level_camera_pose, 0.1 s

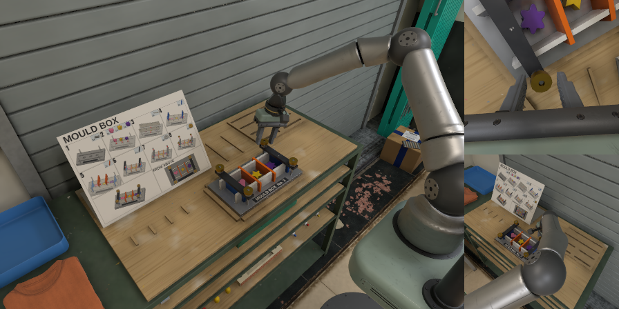R 118 699 910, -19 98 -7, -93 -21 -31, 42. Camera 807, 0 64 77, 100 0 0
R529675478481598493407479469042

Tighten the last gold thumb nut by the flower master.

R529675478489599496423489437042
